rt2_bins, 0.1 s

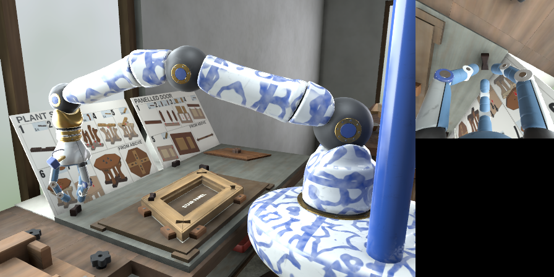R 646 248 864, 0 0 -100, 100 5 0, 26, tips 0 -21 147, 18 11 147, -18 11 147. Base. Camera -128 702 1209, 59 -78 -23, -80 -60 -1

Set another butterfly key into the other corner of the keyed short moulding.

0 128 128 127 128 128 128 208 128 128 128 128 128 128 128 128 128 128 128 128
